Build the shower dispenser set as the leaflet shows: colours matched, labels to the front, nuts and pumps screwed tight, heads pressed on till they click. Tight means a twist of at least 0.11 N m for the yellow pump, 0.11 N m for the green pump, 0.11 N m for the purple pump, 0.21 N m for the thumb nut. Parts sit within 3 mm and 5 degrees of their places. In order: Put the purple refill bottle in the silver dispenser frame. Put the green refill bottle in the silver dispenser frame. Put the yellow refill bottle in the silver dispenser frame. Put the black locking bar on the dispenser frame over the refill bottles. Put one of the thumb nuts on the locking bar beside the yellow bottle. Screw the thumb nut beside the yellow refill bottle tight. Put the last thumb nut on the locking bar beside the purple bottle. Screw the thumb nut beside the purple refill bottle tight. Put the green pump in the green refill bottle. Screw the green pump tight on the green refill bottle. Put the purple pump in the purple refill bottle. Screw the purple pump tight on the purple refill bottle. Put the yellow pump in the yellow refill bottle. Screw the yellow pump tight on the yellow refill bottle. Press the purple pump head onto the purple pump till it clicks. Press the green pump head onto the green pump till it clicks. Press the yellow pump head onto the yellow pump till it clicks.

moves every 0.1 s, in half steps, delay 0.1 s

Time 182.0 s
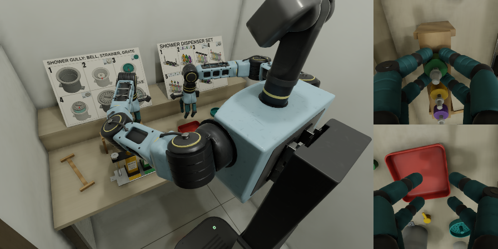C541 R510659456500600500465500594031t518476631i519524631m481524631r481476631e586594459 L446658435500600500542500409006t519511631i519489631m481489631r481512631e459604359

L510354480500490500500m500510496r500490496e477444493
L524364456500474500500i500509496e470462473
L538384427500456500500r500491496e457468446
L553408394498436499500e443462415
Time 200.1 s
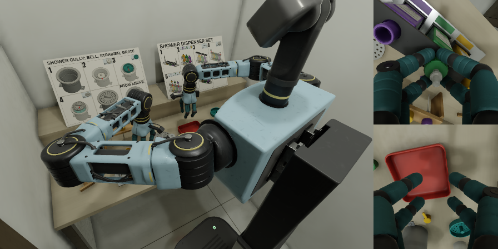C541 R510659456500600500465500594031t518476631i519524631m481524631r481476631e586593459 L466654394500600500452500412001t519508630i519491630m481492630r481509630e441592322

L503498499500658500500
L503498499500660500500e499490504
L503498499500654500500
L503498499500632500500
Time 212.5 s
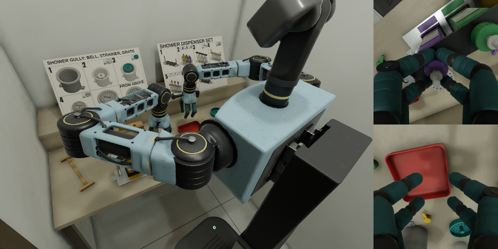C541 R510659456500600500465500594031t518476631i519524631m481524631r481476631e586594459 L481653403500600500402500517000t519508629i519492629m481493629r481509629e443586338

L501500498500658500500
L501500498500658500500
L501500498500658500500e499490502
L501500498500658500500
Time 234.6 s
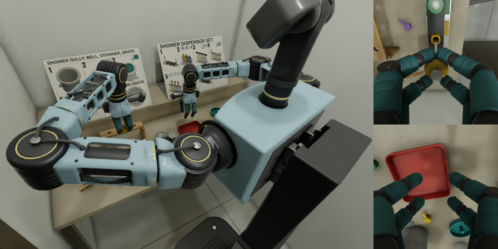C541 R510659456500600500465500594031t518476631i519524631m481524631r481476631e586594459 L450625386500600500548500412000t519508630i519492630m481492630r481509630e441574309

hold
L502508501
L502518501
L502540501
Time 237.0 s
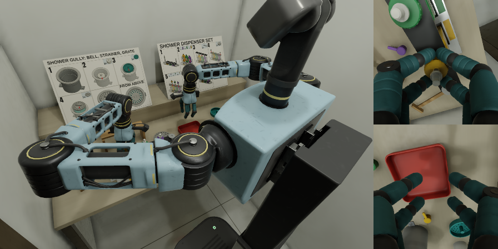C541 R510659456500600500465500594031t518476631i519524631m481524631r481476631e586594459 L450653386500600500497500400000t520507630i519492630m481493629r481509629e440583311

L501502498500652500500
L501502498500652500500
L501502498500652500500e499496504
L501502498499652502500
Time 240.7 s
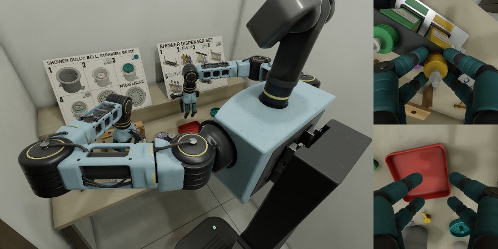C541 R510659456500600500465500594031t518476631i519524631m481524631r481476631e586594459 L450653386500600500460500408017t519517631i519483632m481483631r481517631e440583311

L502498501500334500500
L503498499500334500500
L503500499500334500500
L503500499500334500500e499502502
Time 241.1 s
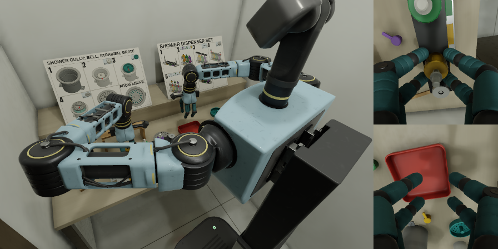C541 R510659456500600500465500594031t518476631i519524631m481524631r481476631e586594459 L450653386500600499545500411017t519517631i519483632m481483631r481517631e440583312

L501498498500334500500
L501498498500334500500
L503498499502334501500
L503500499499334502500e499500502
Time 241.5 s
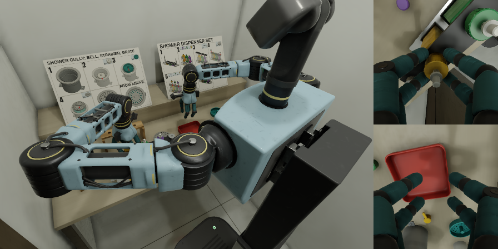C541 R510659456500600500465500594031t518476631i519524631m481524631r481476631e586594459 L450653386500600499598499479017t519517631i519483632m481483631r481517631e440583311

L503500499499334502500
L503498499500334500500
L503500499500342500500
L503498499500382500500
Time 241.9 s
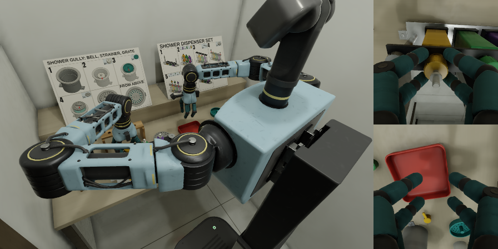C541 R510659456500600500465500594031t518476631i519524631m481524631r481476631e586594459 L450653386501600500578500562017t519517631i519483632m481483631r481517631e440584311

hold
hold
hold
hold
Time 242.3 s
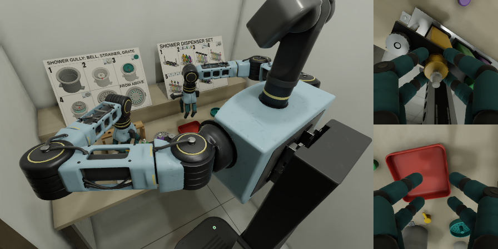C541 R510659456500600500465500594031t518476631i519524631m481524631r481476631e586594459 L450653386501600500548500588017t519517631i519483632m481483631r481517631e440585311

L503500499
Lt500494500i500506500m500505500r500495500
L503498499
Lt500494500i500506500m500505500r500495500
L504496500t500498499i500502499m500501499r500498499
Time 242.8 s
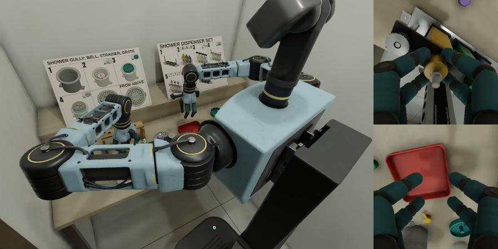C541 R510659456500600500465500594031t518476631i519524631m481524631r481476631e586594459 L450653386501600500548500588010t519513631i519487632m481486631r481514631e440585311

Lt500495498i500507497m500506498r500493498
Lt500492497i500512495m500511496r500489496
L503498499500508500500t500491497i500514494m500514495r500487495
L503498499500548500500t500493497i500512495m500512495e499490504
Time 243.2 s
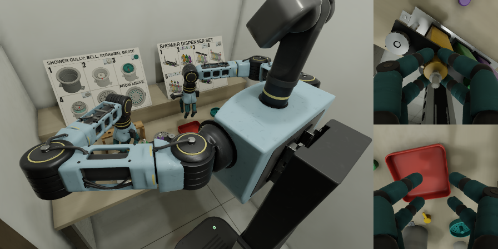C541 R510659456500600500465500594031t518476631i519524631m481524631r481476631e586594459 L451653386501600500548500588002t519509630i519491630m481489630r481510630e440585311

L503498499500596500500t500493497r500489495
L503498499502634501500i500512495m500511495
L503498499502654501500
L503498499502662501500
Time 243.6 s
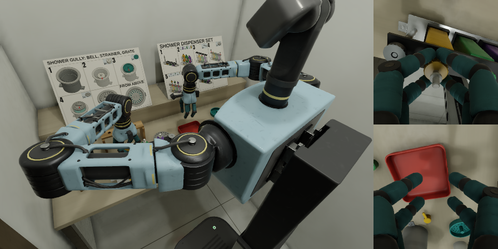C541 R510659456500600500465500594031t518476631i519524631m481524631r481476631e586594459 L451653386501600500577500564000t519507630i519492630m481491630r481509630e440584311

L503498499500666500500e499494508
L503498499500666500500
L503498499500666500500t499494498i500511495m500509496
L503498499500666500500
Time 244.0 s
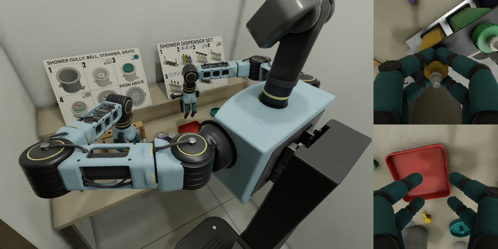C541 R510659456500600500465500594031t518476631i519524631m481524631r481476631e586594459 L451653386500600500598500483000t519507630i519492630m481492630r481509630e440583311

L503498499500668500500t499495498i500510496r500490496e499494504
L503498499500668500500i500509496m500508497r500491496
L503498499500668500500t500496498i500508496m500506497r500493497
L503498499500666500500t500497499i500507497m500505498
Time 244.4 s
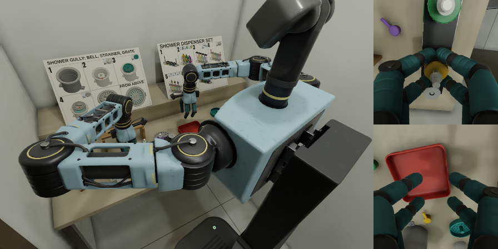C541 R510659456500600500465500594031t518476631i519524631m481524631r481476631e586594459 L451653386500600500549500413000t519507630i519492631m481492630r481509630e440583311

L501498498500666500500i500506498m500505498r500494498
L501498498500666500500e499496502
L503500499500666500500m500505498
L503500499500666500500t499498499i500506498m500504499r500495498
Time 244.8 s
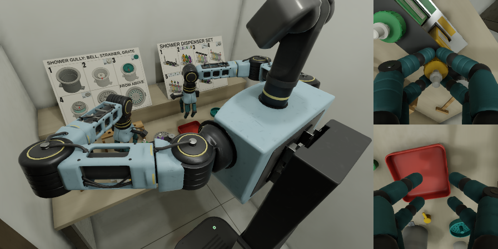C541 R510659456500600500465500594031t518476631i519524631m481524631r481476631e586594459 L451654386500600500474500404000t519508631i519492631m481491630r481510630e440583311

L503500499500666500500t499499499i500504498m500503499r500496498e499494504
L503498499500668500500i500503498m500502499r500497499
L503498499500668500500m500501499r500498499
L502498501502668501500t500497499i500506498m500504498r500495498
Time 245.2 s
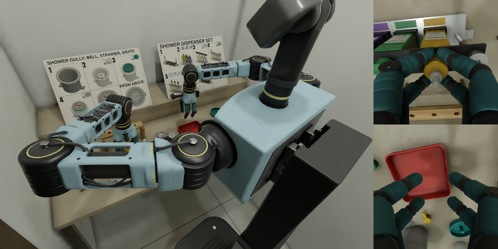C541 R510659456500600500465500594031t518476631i519524631m481524631r481476631e586594459 L451654386500600500405500470001t519508630i519491631m481491631r481510631e440582311

L503498499502666501500t500494498i500510496m500509496r500490496e499496504
L503498499502666501500t500493497i500512495m500511495r500488495
L503498499499666502500
L503498499499666502500m500509496r500490495
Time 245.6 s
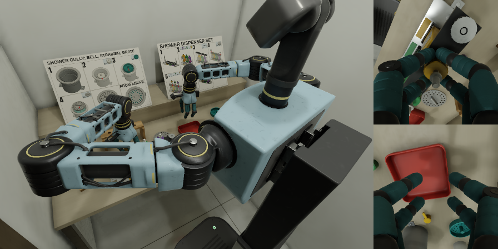C541 R510659456500600500465500594031t518476631i519524631m481524631r481476631e586594459 L451654386501600500416500555000t519507630i519492631m481491630r481509630e440582311

L503498499500658500500t499496498i500509496m500507497r500492496e498496506
L503498499500618500500i500508496
Lm500506497r500493497
Li500509496m500507497r500492497
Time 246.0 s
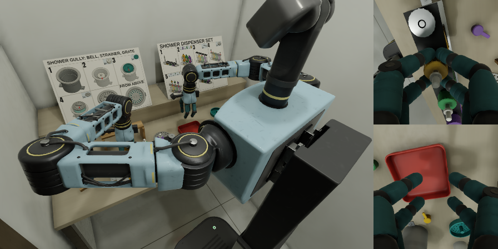C541 R510659456500600500465500594031t518476631i519524631m481524631r481476631e586594459 L451654386500600500476500597000t519507630i519492631m481492630r481509630e440582312

Lt499494498i500511495m500509496r500490496
L503498499502504501500m500510495r500489495
hold
Lm500509496
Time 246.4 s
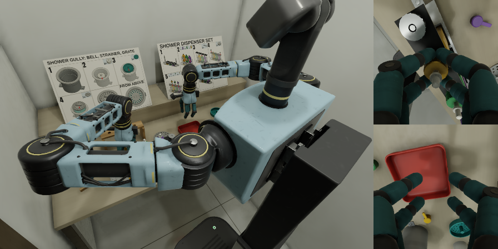C541 R510659456500600500465500594031t518476631i519524631m481524631r481476631e586594459 L451654386500600500497500600000t519507630i519492630m481492630r481509630e440581312

L503498499500500500500t500495498i500510496m500508497r500491496
L503496499t500499498i500506497m500504498r500495497
L503496499500492500500t500505500i500498500m500497500r500502500
L503496499500452500500t499509501i500492501m500493501r500507501
L502496501500408500500t499509501i500491500m500492501r500507501
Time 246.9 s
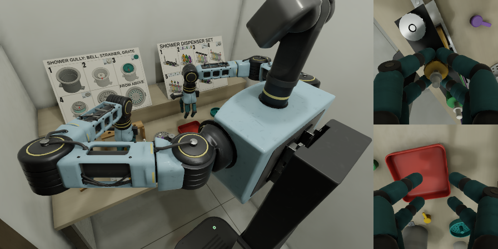C541 R510659456500600500465500594031t518476631i519524631m481524631r481476631e586594459 L451654386500600500497500600001t519509630i519491631m481491630r481510630e440581311

L503496499500370500500t499507501i500492500m500492501r500507501e499500504
L503498499500352500500t500502500i500496500m500496500r500503500
L503500499500344500500i500499500m500499500
L503500499500342500500
